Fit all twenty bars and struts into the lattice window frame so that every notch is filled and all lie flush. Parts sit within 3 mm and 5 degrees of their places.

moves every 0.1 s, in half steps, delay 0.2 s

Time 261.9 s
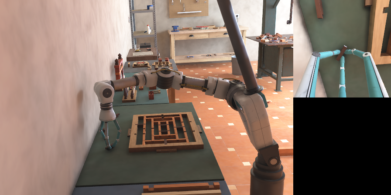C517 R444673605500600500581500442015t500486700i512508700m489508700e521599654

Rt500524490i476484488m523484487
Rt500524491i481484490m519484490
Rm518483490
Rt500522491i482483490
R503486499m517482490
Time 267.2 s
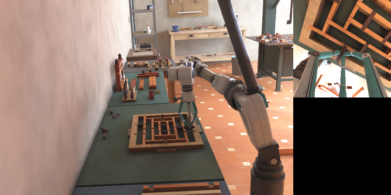C517 R549666635506600496502504600006t500487698i504506696m496507696e567599723

R498504499
R496504498
R498506499
R504508497m520484489
R505510498
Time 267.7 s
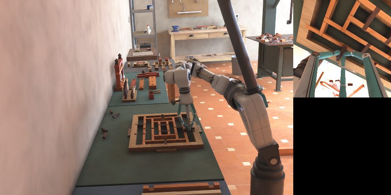C517 R548668636508600496502504600006t500487698i504507696m496507696e566600723

R505508496501500503500
R504504493
hold
R502500492
R501500494501504503500
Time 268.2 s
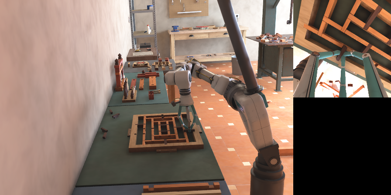C517 R549670635507600496502504600006t500488698i504507696m496507696e566601723

R502502496500506504500
R501500498500504504500
R502500501500498504500
R501500503501492503500i480484489
R501500503501490503500e512504508
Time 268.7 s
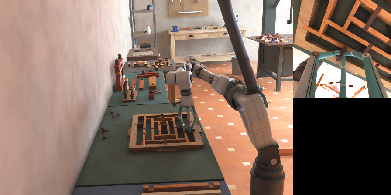C517 R549670635505600496504504600006t500488698i504507696m497507696e566601723

R502502501500494504500
R504502500499498506500
R505506498501504507500
R505508498501506507500
R504506497
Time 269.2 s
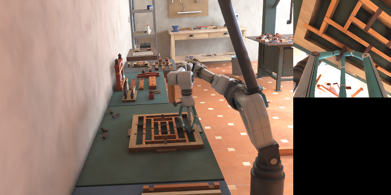C517 R549670635503600496499504600006t500487698i504506696m496506696e567601724

hold
R503500499500500500500
hold
hold
hold
Rt500517495i487489494m513488494
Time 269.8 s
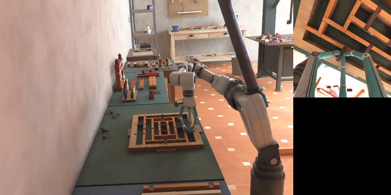C517 R549672635500600496502504600006t500487698i504506696m497506696e567601724

Rt500512497i492492497m507491497
R502498501t500509498i496494499m503494499
R503498504t500507498i499496499m501495499
R503498504506500501500t500506499i501497500m499497500
R503498499520500501500t500505498i502499500m498498500
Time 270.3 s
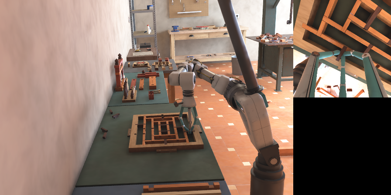C517 R549672635500600496502504600007t500486699i505506697m496506697e568601724

R501496494531500500500t500505499i503500501m497500501e427456440
R501496489538500499500i503501501m496501501
R501496489540500500500t500505499
R501496489540500500500t500504499
R501496489540500500500i503500501e422450397
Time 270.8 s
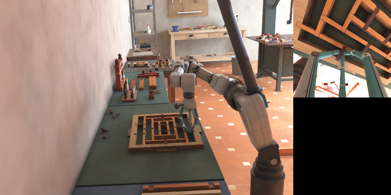C517 R549671635500599515501485599011t500484700i508506698m493506698e554593713

R502498487541500499500m497500501
R501498489534500499500
Ri502500500
Rt500504499
hold
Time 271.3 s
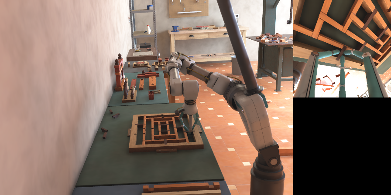C517 R549671635501592539501461592015t500484700i510507699m490507699e540584693

hold
R503496499m499499500
R502494496t500502499i502501500m497500500
R502492496t500498499i505502500m494502500
R502490496t500496500i507504501m493504501
R502476496t500495500m494504501
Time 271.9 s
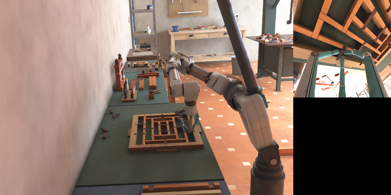C517 R549670635500592540501460592016t500483700i511507699m489507699e540584692

R499460497502502501500t500497500
R480446499500508504500
R456444502495518509500
R428456506493528514500e530492533
R407472506491534518500
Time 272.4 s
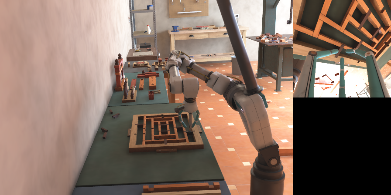C517 R548665635500592540503460592030t500478699i518511700m482511700e542582692

R395486507490538520500
R391494507487540520500
R387496510487542520500
R389496511487542520500e505516516
R388496508487542520500e502512510
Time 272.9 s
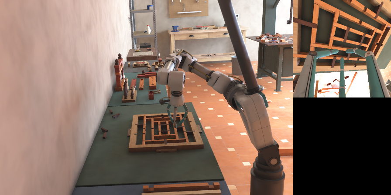C517 R527659636499595533532469590030t500478699i518511700m482511700e546583699

R388496508487542520500e498512508
R388496508486542520500e494516504
R388496508486542518500e490516497
R390498509485542517500e488514494
R388498508486542515500
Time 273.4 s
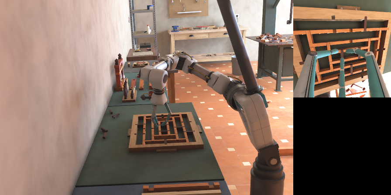C517 R503659638495597524561484577030t500478699i518511700m482511700e545585700

R390496509486542515500
R390496509486544515500
R390498509484544514500
R388498508484544514500
R390498509485542512500
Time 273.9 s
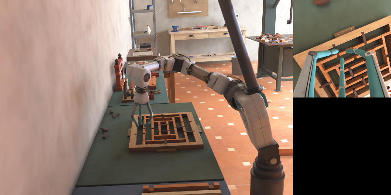C517 R481659639492598517581496558030t500478699i518511700m482511700e542587697

R388496508483542511500e469516464
R390496509483544511500
R390496509483544511500
R393498508484542510500
R395504507485540508500
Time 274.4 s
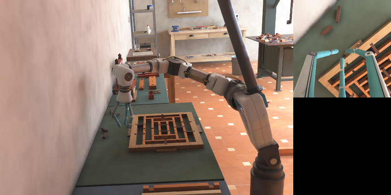C517 R457659641489599508595508529030t500478699i518511700m482511700e536590690

R410512506486536506500
R426522505487530507500
R449530503491522504500
R472530502
R489522499
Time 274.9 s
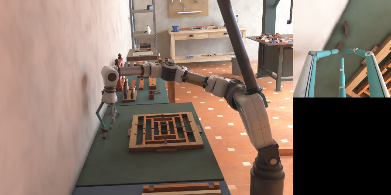C517 R435662642485599500599515499030t500478699i518511700m482511700e527597678

hold
hold
hold
R504516500499502502500t500499501i502501500m499501500
R505532498499504502500
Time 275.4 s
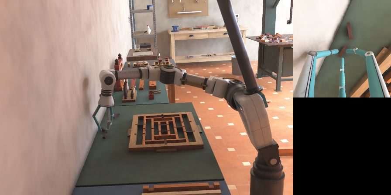C517 R432666642485599499599515495030t500478699i518511700m482511700e527599677

R505542498t500499500
R503538499
R503524499500502500500
hold
hold
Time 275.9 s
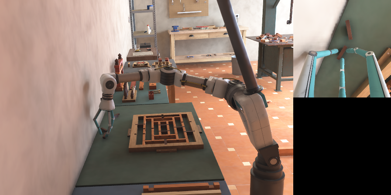C517 R432672642484599499599516493033t500477700i520512700m481512700e527602679

R504498497
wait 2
Rt500506500i495497500m506496500
Rt500511500i490494500m511493500
Rt500512500i489493500
Rt500504499i495497498m505497498
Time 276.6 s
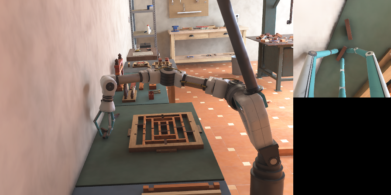C517 R432674642484599499598516493031t500478699i519511700m481511700e527603679

Rt500511495i488492494m513491493
Rt500519491i479486489m522485488
Rt500523490i478484488m523483487
Rt500523491i479485489m521484488
R503486499
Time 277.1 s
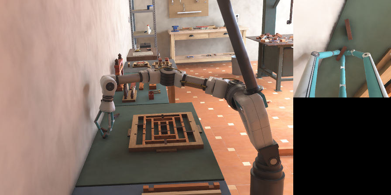C517 R432674642484599499598516493007t500486699i505506697m496506697e527603679

R503470499t500522492
R505446498500502500500
R512426499500506500500
R527422500498516499500
R543436504496528498500
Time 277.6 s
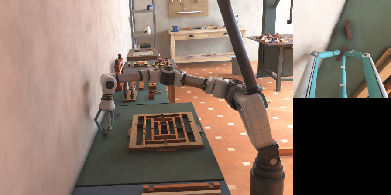C517 R433670642484599499598516492006t500487698i504506697m497506697e527601679

R559460508496540495500
R565480509496544495500
R568490508496546495500
R568496508496548495500e526486540
R568496508496548494500
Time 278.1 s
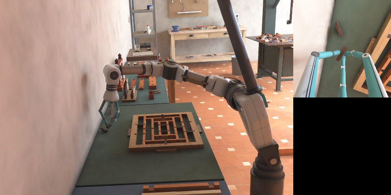C517 R442659644485599500594514469006t500487698i504506697m497506697e533594687

R568498508496548494500
R568498508496546494500
R568498508496546495500
R566498507496546495500
R566496507497548496500
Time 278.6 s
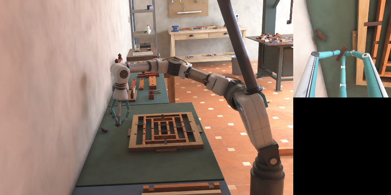C517 R456659646489599501579510439006t500487698i504506697m497506697e539591696

R568498508498548495500
R568498508498548495500
R568496508497548496500
R568496508497548496500
R568498508497548496500e530494529
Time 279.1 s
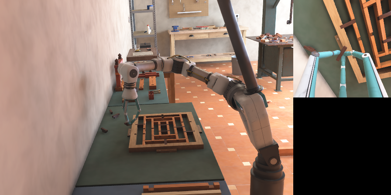C517 R470659648492600502554506416006t500487698i504506697m497506697e546590703

R566498507500546496500
R566498507500546496500
R564500506500546496500
R559506508499542497500
R553514507499536497500
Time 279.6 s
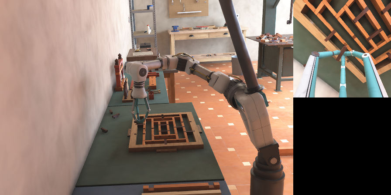C517 R484659650495600504523505403006t500487698i504506697m497506697e553588709

R541522503501528498500
R526530502501520498500
R513526500
R507516499
hold
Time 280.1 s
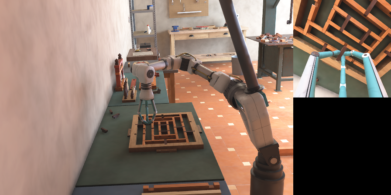C517 R493663651497600505500505400006t500487698i504506697m497506697e556590713

hold
hold
R498506495498502490500
R497512492499504484500
R497516492499504484500
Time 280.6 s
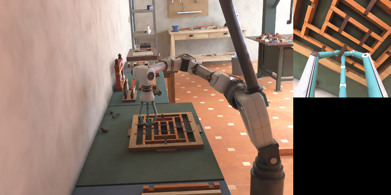C517 R493665651498600504499504400006t500487698i504506697m497506697e556591713

R499514493
R499506497
R498502499
R496504498
R499508497
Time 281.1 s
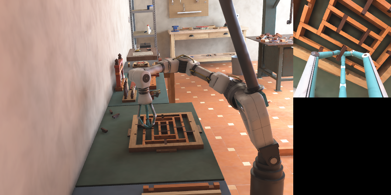C517 R493668650506600504498504400006t500487698i504506697m497506697e552592710

R504510497
R505510498m520484489
R506506501
R505502503
R504500505502500501500
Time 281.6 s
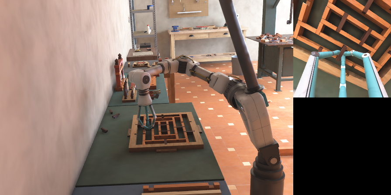C517 R493670650505600504498504400006t500487698i505506697m497507696e552593711

R503500504
R502500501500496504500
R500502500499494506500
R501502498499496506500
R502500496500504504500
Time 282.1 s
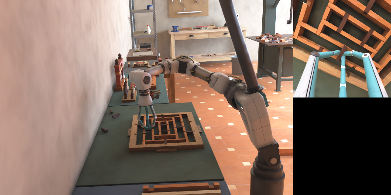C517 R493670651504600504499504400006t500487698i504507697m497507697e553593711

R501500494501508503500
R501500494501510503500
R503500495500506504500
R505500496501500507500e506498505
R505502498501496507500e508498506
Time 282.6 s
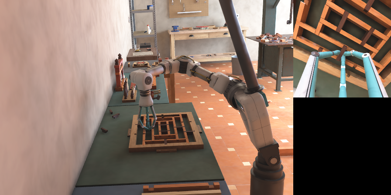C517 R493671651501600504496504400006t500487698i505506697m497506697e553593712

R507504499
hold
R505498498499498502500
hold
hold
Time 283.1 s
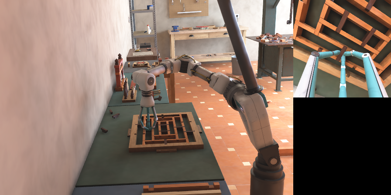C517 R493672651498600504497504400006t500487698i504506697m497507697e555592713

hold
Rt500518493i483487491m517486491
Rt500513496i490490495m511489495
Rt500510497i494493497m506492497
R501498494t500507499i498495499m503494499
R502498492498500499500t500505499i500496500m501496500
R502496496487500500500t500504499i502498500m499497500
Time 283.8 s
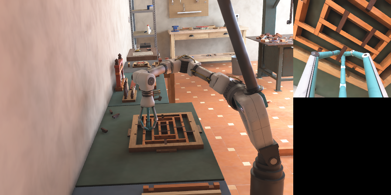C517 R493672651498600504498504400007t500486698i505506697m496506697e555593713

R502496501471500499500i503499501m498499500
R503496508460500500500t500505499i503500501m497499501
R502496510455500500500t500505499i503500501m497500501
R502496510455500500500t500504499i503500501m497500501
R502496510453500499500i503500501
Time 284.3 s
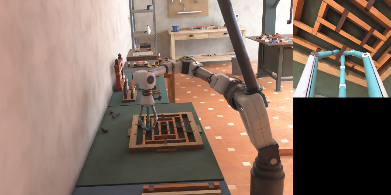C517 R493672650498599489498489401010t500484700i507506698m494506698e561599720

R502496510453498501500
R502496510455500500500t500503499
R501496507468500502500m498499500
hold
Ri501499500
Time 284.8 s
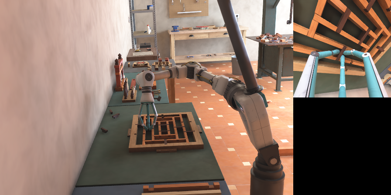C517 R493671651499591458498458409014t500483700i510507699m491507699e571609728

hold
Ri501500500
hold
R501496498t500502500m500499500
R503492499t500499500i499500500m500499500
R502490501i501500500m499500500
Rt500498500i501501500m498501500
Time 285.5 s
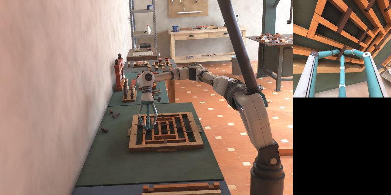C517 R493671651499589454498454411015t500482700i511507699m491507699e572610728

R502484501t500498500i503501500m497502500
R502468501t500496500i506503500m493504500
R493452510504496502500i506503500m493503500
R480442526508490506500t500499499e489474490
R462448548513480514500
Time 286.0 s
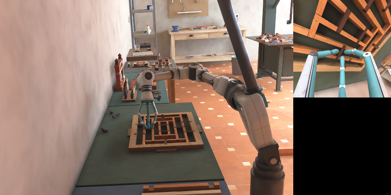C517 R493667652498589454498454411025t500479700i515509699m486509699e572609728

R445462568520474519500t500501500
R436478582523468521500
R428488589526466520500
R427492591526464520500
R427494591528464521500
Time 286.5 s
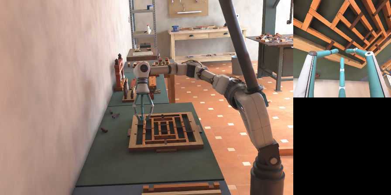C517 R483660665496593463517464408029t500479700i518511699m482511699e567604725

R429496592528464519500
R429496592529462517500
R429496592530462515500e455486466
R427496591529462515500e452484462
R427496591529462513500
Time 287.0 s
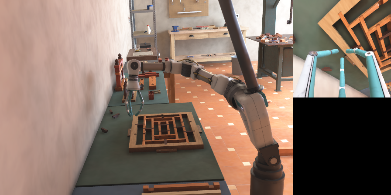C517 R467659685491597479545485412029t500479700i518511699m482511699e559601719

R427494591529462513500
R429496590532462512500
R430500588530464511500
R436508582529466508500
R444518570526472506500
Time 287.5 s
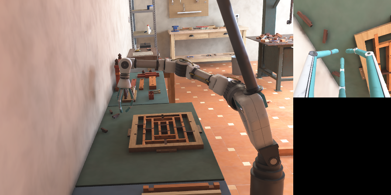C517 R452659704487599494566505425029t500479700i518511699m482511699e552598712

R460526552520478506500
R475532532513486505500
R489528517
hold
hold
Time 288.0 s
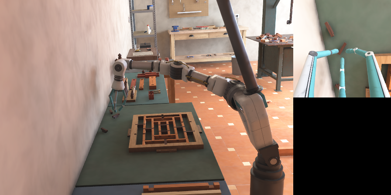C517 R441664719483598507579518441029t500479700i518511699m482511699e543601705

hold
hold
hold
R505514496t500498500i502501500m498501500
R506530496500502500500
R506540496
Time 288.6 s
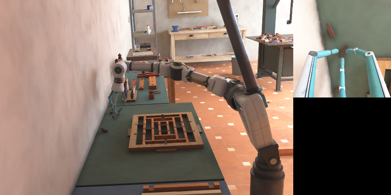C517 R440666720482598508579520442029t500479700i518511699m482511699e543602705

R506538496
R505522496
hold
R504500497
hold
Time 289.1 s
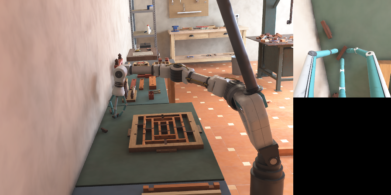C517 R440673720482598509579520441033t500477700i520512699m480512699e544605707

hold
Rt500506500i496497500m504497500
Rt500511500i491494500m509495500
Rt500512500i490494500m510494500
Rt500505500i496498500m508495500
Rt500500499i496497500m504497500
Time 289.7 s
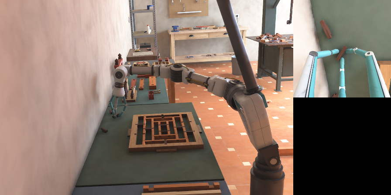C517 R440674719482598509578520441019t500485700i514508699m486508699e544605707

Rt500507498i494496498m505496498
Rt500516494i484490493m515490493
Rt500525491i475485487m524485487
Rt500526490i476483487m524483487
Rt500525490i480483489
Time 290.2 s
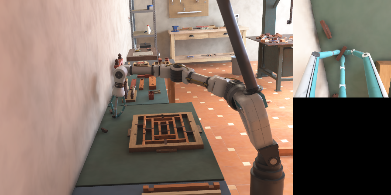C517 R440674719482598509579520441010t500486700i507507699m493507699e544605707

R504486497i479483488
R504468497
R509444496500502500500
R522422489500504500500
R548420477498510499500
